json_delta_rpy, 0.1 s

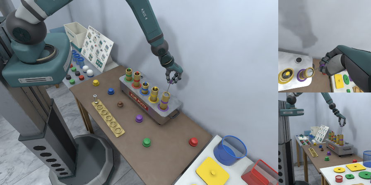R 646 -9 353, -6 0 -100, 100 -4 -6, 4, tips 15 37 124, 24 55 126, 6 55 125. Camera 330 -589 900, 17 68 -72, 98 -18 6

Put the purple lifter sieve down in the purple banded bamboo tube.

{"arm": {"position": {"x": -1.4, "y": 0.2, "z": -20.4}, "grip": 0.00}}
